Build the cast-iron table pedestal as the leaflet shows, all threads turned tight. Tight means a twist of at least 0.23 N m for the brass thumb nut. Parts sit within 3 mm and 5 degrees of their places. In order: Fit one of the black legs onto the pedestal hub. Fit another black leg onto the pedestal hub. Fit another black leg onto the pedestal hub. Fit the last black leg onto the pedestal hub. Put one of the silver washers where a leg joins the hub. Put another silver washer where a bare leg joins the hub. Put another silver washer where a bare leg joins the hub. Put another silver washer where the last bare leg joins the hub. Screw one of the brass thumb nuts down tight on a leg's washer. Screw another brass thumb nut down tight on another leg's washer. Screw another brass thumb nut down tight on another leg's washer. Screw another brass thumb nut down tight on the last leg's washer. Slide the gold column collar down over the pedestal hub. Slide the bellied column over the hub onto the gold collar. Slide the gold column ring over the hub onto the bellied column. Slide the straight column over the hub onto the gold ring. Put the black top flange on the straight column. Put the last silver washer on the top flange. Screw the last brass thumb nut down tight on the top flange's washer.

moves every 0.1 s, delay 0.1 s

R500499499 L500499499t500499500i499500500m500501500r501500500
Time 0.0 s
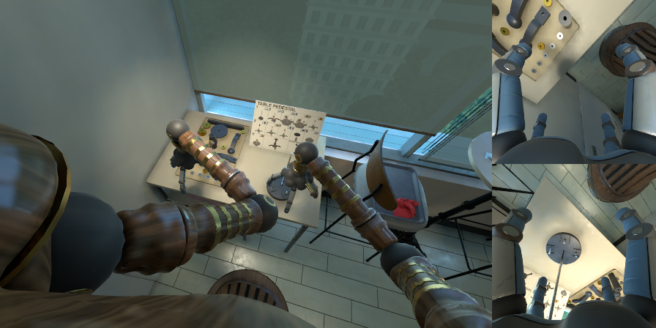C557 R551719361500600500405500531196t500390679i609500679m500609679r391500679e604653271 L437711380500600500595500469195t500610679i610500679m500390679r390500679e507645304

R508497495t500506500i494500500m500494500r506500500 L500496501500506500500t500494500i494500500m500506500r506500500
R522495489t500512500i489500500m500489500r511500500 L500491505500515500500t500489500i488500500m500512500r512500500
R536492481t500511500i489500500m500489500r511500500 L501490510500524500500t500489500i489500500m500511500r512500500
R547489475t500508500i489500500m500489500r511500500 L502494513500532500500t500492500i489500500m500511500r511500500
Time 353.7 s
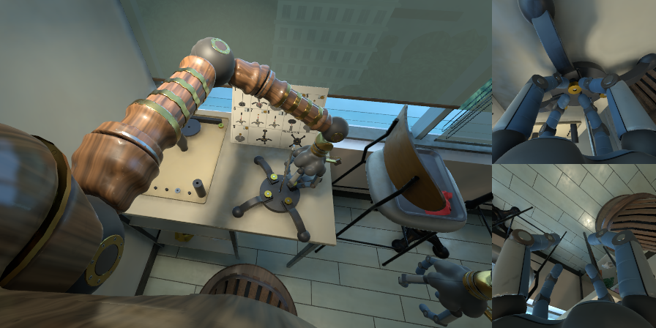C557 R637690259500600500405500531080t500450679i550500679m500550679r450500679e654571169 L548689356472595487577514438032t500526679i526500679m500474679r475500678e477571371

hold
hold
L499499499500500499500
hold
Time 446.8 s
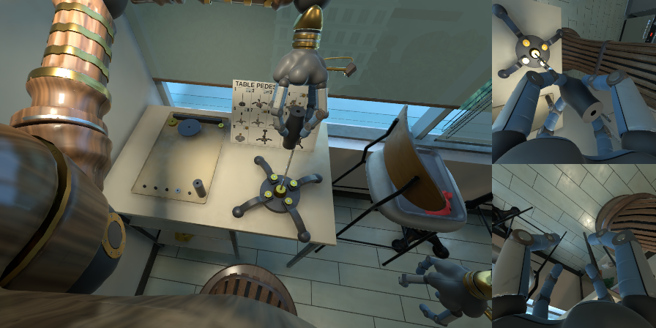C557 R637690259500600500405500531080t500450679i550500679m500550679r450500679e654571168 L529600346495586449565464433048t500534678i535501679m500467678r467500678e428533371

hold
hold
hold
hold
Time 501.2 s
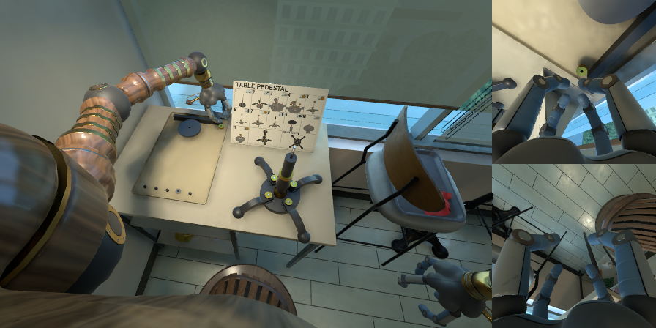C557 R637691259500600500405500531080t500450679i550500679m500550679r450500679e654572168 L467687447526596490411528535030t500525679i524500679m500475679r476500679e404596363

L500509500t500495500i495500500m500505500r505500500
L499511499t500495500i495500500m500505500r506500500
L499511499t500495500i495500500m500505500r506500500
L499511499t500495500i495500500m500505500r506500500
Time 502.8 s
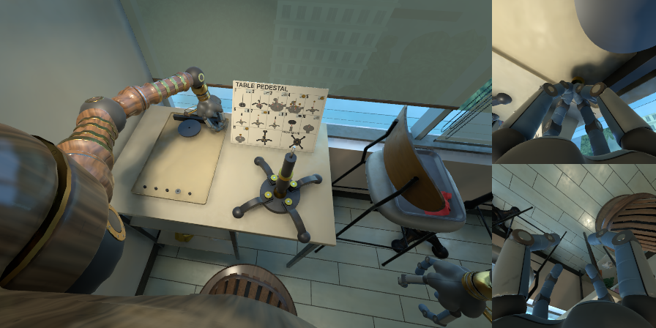C557 R637691259500600500405500531080t500450679i550500679m500550679r450500679e654572168 L462700441525596491410527535001t500508679i511498680m500488681r489498681e398602358

L486501485t500492496i486502492m500515492r516502491
L491496490t500492495i485502491m500516491r517502490
L496490495t500490494i483501490m500517490r518502489e496493501
L499491498i482501489m500518489r520501488
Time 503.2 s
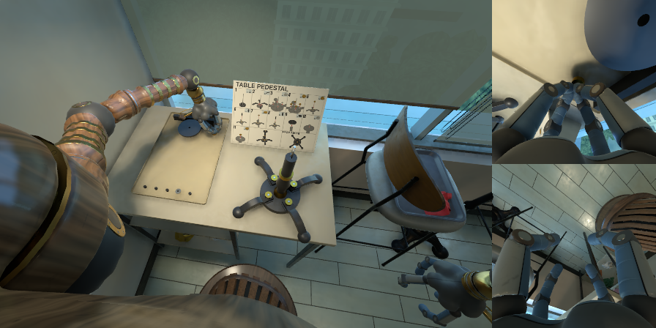C557 R637691259500600500405500531080t500450679i550500679m500550679r450500679e654572168 L458699436525596491410527534001t500509679i511499680m500489680r490499681e392603354

Lt500488493i481501489m500519489r521501488
Lt500487493i480501488m500520488r522501487
Lt500487492i479501487m500521487r523501486
L499497499i480501487r522501486
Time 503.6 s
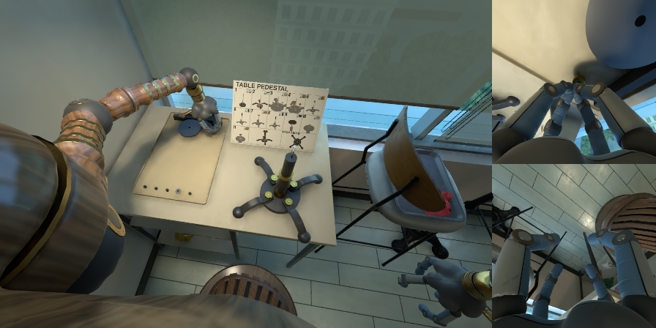C557 R637691259500600500405500531080t500450679i550500679m500550679r450500679e654572168 L458697436525596491410527534001t500509679i511499680m500489680r490499681e391601354

L499487499t500506499i499501496m500501496r502501495
L497477500500501500500t500539504i538500503m500463503r463500503
L489476501502506501500t500560501i564499502m500436502r435499501
L478479503505512504500t500553499i551499501m500441500r441499500e490482500
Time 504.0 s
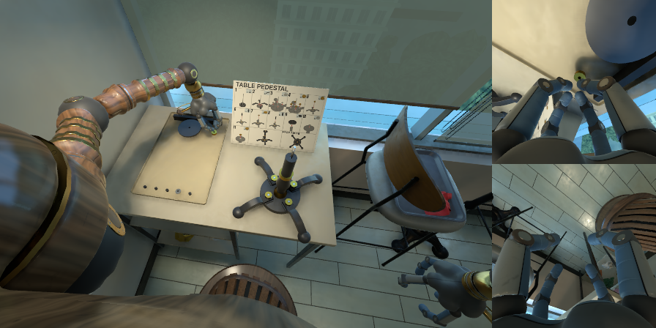C557 R637691259500600500405500531080t500450679i550500679m500550679r450500679e654572168 L457691436525596491411526536043t500534682i529500681m500471681r473500682e389599354

L461481505507521507500t500527496i533500496r466500496e487478499
L448483507509528510500t500511498i515500497r486500497e485477498
L444489507508529511500i508501498m500496498r495501498e486480497
L450495507506527511500e490484497
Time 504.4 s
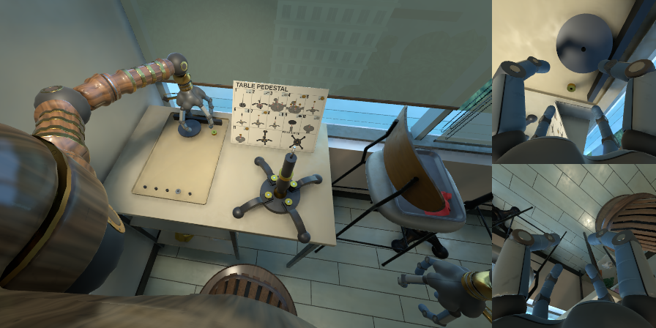C557 R637691259500600500405500531080t500450679i550500679m500550679r450500679e654572168 L438684439511599496427510567131t500575679i574499679m500424679r425499680e382590353

L465506505504519508500
L483514502502510504500
L494511500
hold
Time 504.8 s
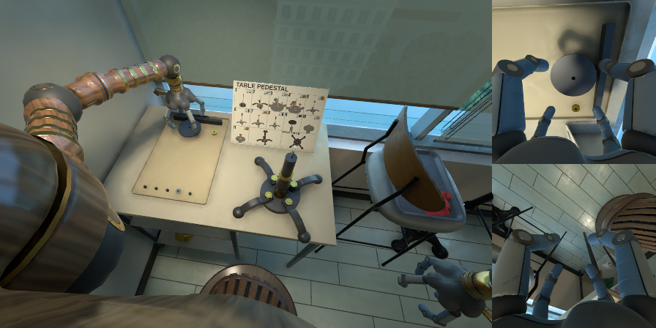C557 R637691259500600500405500531080t500450679i550500679m500550679r450500679e654572168 L425687441501600499445501583132t500576679i576500679m500424678r425500679e379587352

L500499499501500501500
hold
hold
hold
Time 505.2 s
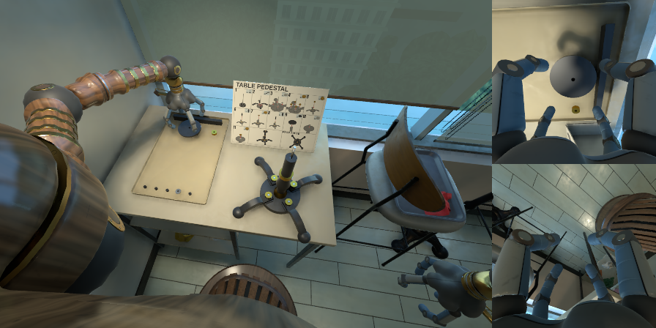C557 R637691259500600500405500531080t500450679i550500679m500550679r450500679e654572168 L425687442500600500445500583132t500576679i576500679m500424678r424500679e379587352

hold
L499511498
L499522498499499500500
L500526498
L500523499e508510501
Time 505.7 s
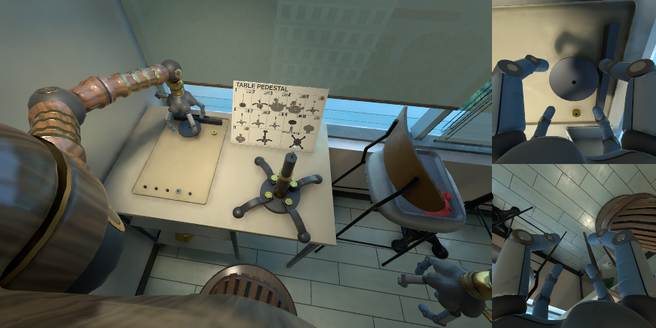C557 R637691259500600500405500531080t500450679i550500679m500550679r450500679e654572169 L425692441500600499444501583132t500576679i576500679m500424678r424500679e381590352

L499518498
L499510499
L499505499
hold
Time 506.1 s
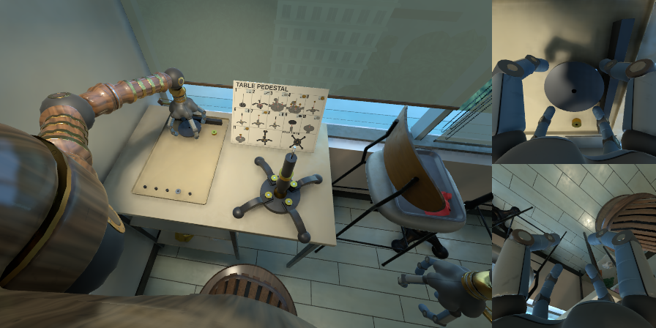C557 R637691259500600500405500531080t500450679i550500679m500550679r450500679e654572168 L425700441500600499444501583132t500576679i576500679m500424678r424500679e383594352

hold
hold
Lt500495500i494500500m500506500r506500500
Lt500489500i489500500m500512500r511500500
Lt500488499i488500500m500513500r512500500
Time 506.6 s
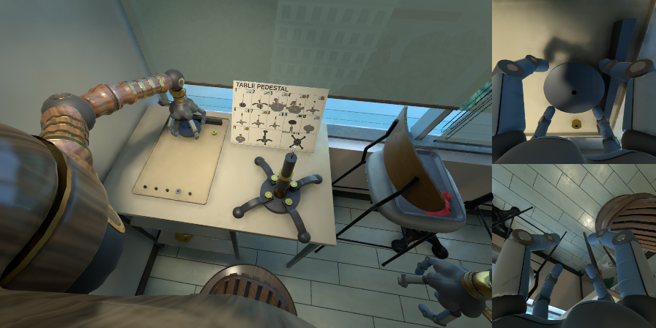C557 R637691259500600500405500531080t500450679i550500679m500550679r450500679e654572168 L425701441500600499444501583130t500575679i574500679m500425678r426500679e383595352

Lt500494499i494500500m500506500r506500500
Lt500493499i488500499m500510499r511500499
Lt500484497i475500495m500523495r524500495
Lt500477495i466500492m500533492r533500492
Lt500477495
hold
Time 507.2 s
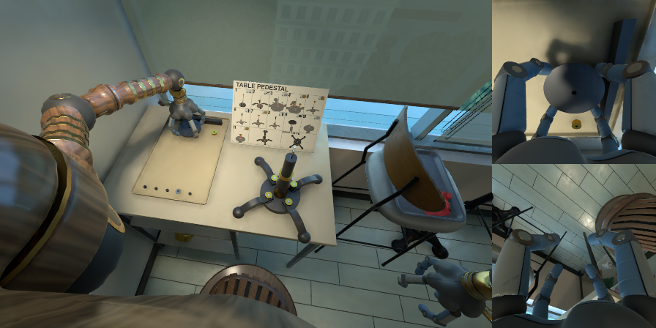C557 R637691259500600500405500531080t500450679i550500679m500550679r450500679e654572168 L425701441500600499444501583112t500567678i566500679m500435678r435500678e383595352

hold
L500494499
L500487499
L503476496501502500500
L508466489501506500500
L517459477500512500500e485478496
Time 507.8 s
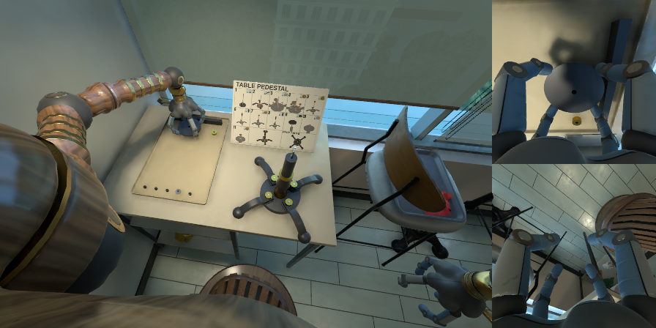C557 R637691259500600500405500531080t500450679i550500679m500550679r450500679e654572168 L425697440500600500445500584112t500567678i566500679m500435678r434500678e381592351

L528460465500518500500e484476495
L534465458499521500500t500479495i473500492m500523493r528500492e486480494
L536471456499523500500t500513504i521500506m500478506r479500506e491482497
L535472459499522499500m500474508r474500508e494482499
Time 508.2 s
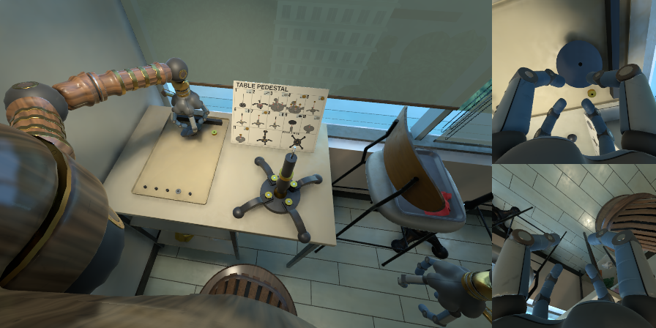C557 R637691259500600500405500531080t500450679i550500679m500550679r450500679e654572169 L436680427499600501467499594056t500543673i534500671m500466671r466500671e373583348

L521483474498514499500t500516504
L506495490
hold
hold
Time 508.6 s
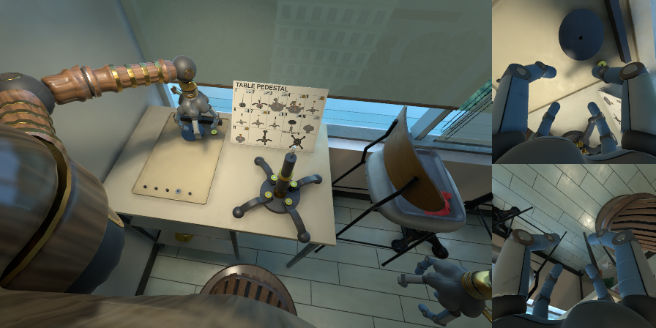C557 R637691259500600500405500531080t500450679i550500679m500550679r450500679e654572169 L446672416500600501488499599098t500559678i559500678m500441679r441500679e370577348

hold
L489504512500499500500t500501500i502500500m500498500r498500500
L477509525500498500500t500507500i507500500m500493500r493500500
L470516535500497500500t500512500i512500500m500487500r488500500
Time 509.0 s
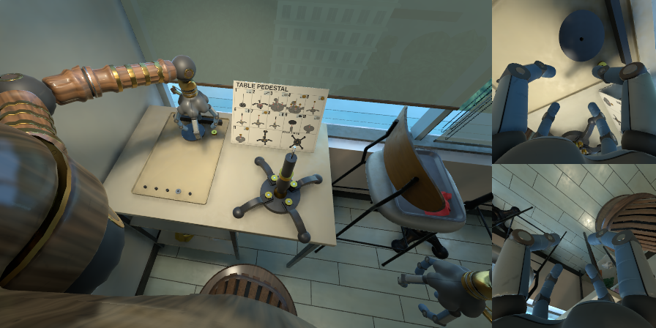C557 R637691259500600500405500531080t500450679i550500679m500550679r450500679e654572169 L444673418500600500487500599100t500560679i560500678m500440679r440500679e371578348

L467522538501497500500t500514500i514500500m500486500r486500500e512511508
L475526529501498500500
L486525515
L494515505
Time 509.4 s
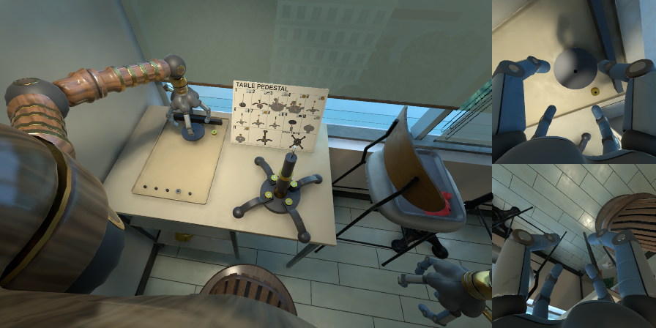C557 R637691259500600500405500531080t500450679i550500679m500550679r450500679e654572168 L432683433500600499483501599128t500574679i574500679m500426679r426500679e376583350

L498504500
hold
hold
L500511499
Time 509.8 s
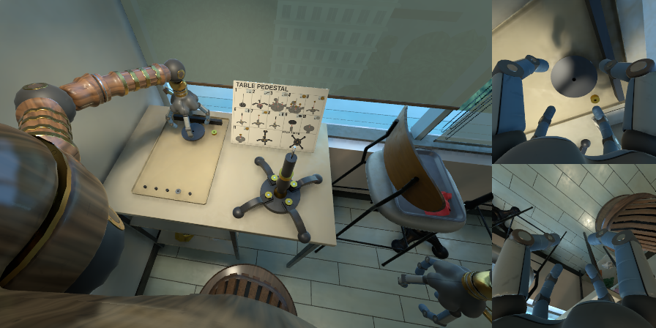C557 R637691259500600500405500531080t500450679i550500679m500550679r450500679e654572168 L430687435500600500483500599131t500576679i575500678m500425679r425500679e376586350

L500523499
L500526499
L499523499501499500500e508511503
L499517499
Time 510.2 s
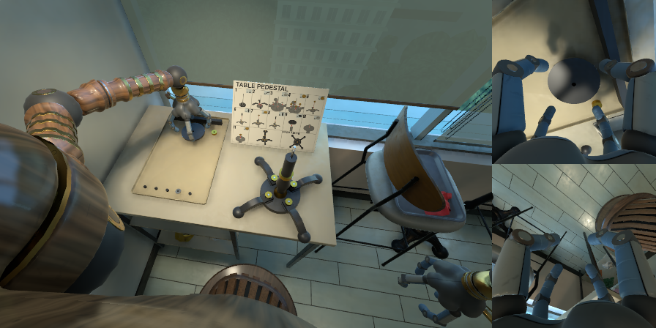C557 R637691259500600500405500531080t500450679i550500679m500550679r450500679e654572168 L430695434500600500483500599131t500576679i575500678m500425679r425500679e379591350

L500511499
L500506499
hold
hold
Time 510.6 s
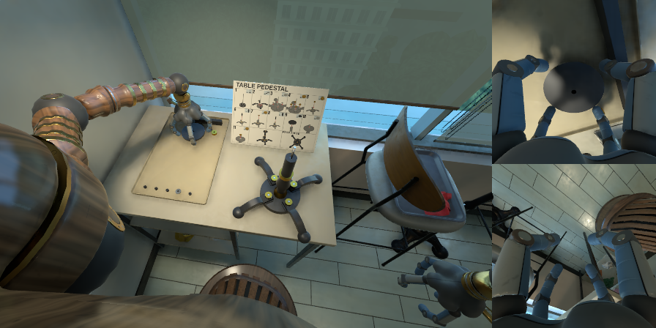C557 R637691259500600500405500531080t500450679i550500679m500550679r450500679e654572168 L430701435500600500482500598131t500576679i575500678m500425679r425500679e380593350

hold
L499499499
hold
L499499499
hold
L499499499
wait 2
Lt500494500i494500500m500506500r506500500
Lt500488500i488500500m500512500r511500500
Lt500488500i488500500m500512500r512500500
